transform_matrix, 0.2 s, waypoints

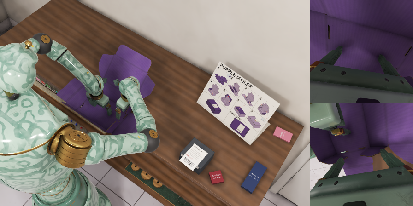R 450 -100 92, 0 16 -99, 100 1 0, 110. L 411 42 15, 5 0 -100, 2 -100 0, 108. Base. Camera -211 -731 1493, 46 32 -83, 59 -80 2
right matrix: -0.012 1.000 -0.002 0.450 0.987 0.013 0.157 -0.100 0.157 0.000 -0.988 0.092; gripper: 0.110
left matrix: 0.999 0.024 0.049 0.411 0.024 -1.000 0.001 0.042 0.049 0.000 -0.999 0.015; gripper: 0.108
base: 0.000 0.000 0.000

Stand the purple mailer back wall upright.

right matrix: -0.002 0.993 -0.115 0.429 0.988 0.020 0.152 -0.101 0.154 -0.114 -0.982 0.096; gripper: 0.109
left matrix: 0.998 0.023 0.051 0.411 0.023 -1.000 0.001 0.043 0.051 0.000 -0.999 0.005
